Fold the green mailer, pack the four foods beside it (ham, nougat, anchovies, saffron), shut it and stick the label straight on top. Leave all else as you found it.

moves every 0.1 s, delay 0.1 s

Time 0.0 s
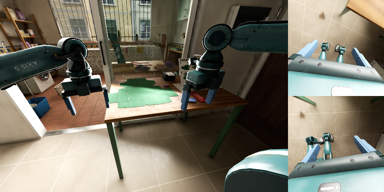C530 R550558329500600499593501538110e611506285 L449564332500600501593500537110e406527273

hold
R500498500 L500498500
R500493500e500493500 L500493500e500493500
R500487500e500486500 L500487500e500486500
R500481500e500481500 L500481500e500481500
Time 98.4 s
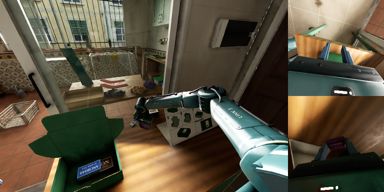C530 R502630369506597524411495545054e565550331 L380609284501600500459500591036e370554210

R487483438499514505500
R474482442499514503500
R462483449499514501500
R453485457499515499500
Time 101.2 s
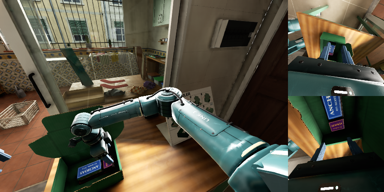C530 R464617319520598509459500591065e526550327 L389589296528596510459502591036e370551218

R532454522490500517500 L500524548
R531453524490500517500 L512540532
R524457529491500517500 L512532515
R515463537492500515500 L504514504
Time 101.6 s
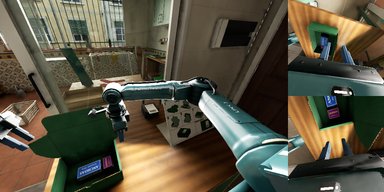C530 R477597328496600497459501591036e554543331 L390594315533594511460503591036e374555235

R497479546495500509500e502497500 L500503500
R480498549e475500502
R472525533e464509503
R474542513500500499464e472517502 L499501500500500500464
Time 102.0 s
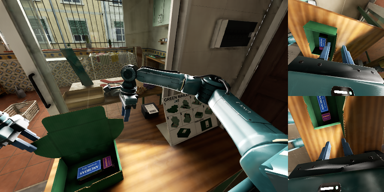C530 R476587346481598489459503591036e558543331 L391597317532594512459502591036e374556236

R484532502
R494513500
hold
hold
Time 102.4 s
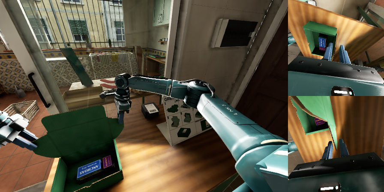C530 R469598350482598489459503591017e550547331 L391597317532594512459502591018e374556236

L500500500
hold
hold
R506500501501514500500 L508500503500486500500
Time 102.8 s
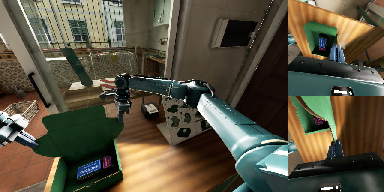C530 R469599350482598489459503591002e550547331 L391597317532594512460502591001e374556236

R514500503502529501500 L517500507500472501500
R519500508503539501500 L528500513501462501500
R519500512503544501500 L535501518501457501500
R516501514504546502500e520493498 L539501521502455500500
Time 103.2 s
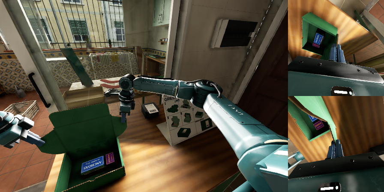C530 R474599351480598497493502600002e558547332 L397597320524594523431500572001e373556234

R513501513504546503500 L541502522503455500500
R511502512505545505500 L543503523505456500500
R509504510507544506500 L544504523506457500500
R507506507509542508500 L543506520510458500500
